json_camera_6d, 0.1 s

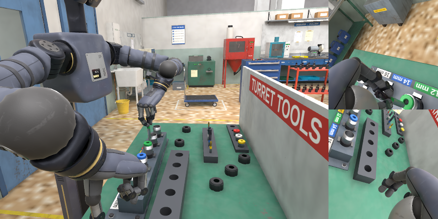R -81 169 368, 4 95 30, 51 -27 81, 53, tips 15 13 125, 23 81 125, 6 81 126, -10 41 66, -21 40 59. L -64 51 833, 4 96 29, 72 -22 65, 2, tips 15 -36 123, 24 -51 125, 7 -55 125, -10 -43 56, -22 -42 51. Base. Camera 494, -4 -96 -29
{"right": {"position": [-0.081, 0.169, 0.368], "rotation": [-0.857, -0.121, 0.500, 0.513, -0.275, 0.813], "gripper": 0.053, "thumb": [0.015, 0.013, 0.125], "index": [0.023, 0.081, 0.125], "middle": [0.006, 0.081, 0.126], "ring": [-0.010, 0.041, 0.066], "little": [-0.021, 0.040, 0.059]}, "left": {"position": [-0.064, 0.051, 0.833], "rotation": [-0.689, -0.185, 0.701, 0.724, -0.224, 0.652], "gripper": 0.002, "thumb": [0.015, -0.036, 0.123], "index": [0.024, -0.051, 0.125], "middle": [0.007, -0.055, 0.125], "ring": [-0.010, -0.043, 0.056], "little": [-0.022, -0.042, 0.051]}, "base": [0.000, 0.000, 0.000]}

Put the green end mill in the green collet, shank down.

{"right": {"position": [-0.083, 0.170, 0.364], "rotation": [-0.858, -0.120, 0.500, 0.513, -0.267, 0.816], "gripper": 0.053, "thumb": [0.015, 0.012, 0.125], "index": [0.023, 0.080, 0.125], "middle": [0.006, 0.081, 0.126], "ring": [-0.010, 0.041, 0.066], "little": [-0.021, 0.039, 0.059]}, "left": {"position": [-0.067, 0.053, 0.832], "rotation": [-0.700, -0.175, 0.692, 0.713, -0.221, 0.665], "gripper": 0.000, "thumb": [0.015, -0.049, 0.119], "index": [0.023, -0.047, 0.123], "middle": [0.006, -0.046, 0.120], "ring": [-0.010, -0.043, 0.055], "little": [-0.021, -0.041, 0.052]}, "base": [0.000, 0.000, 0.000]}
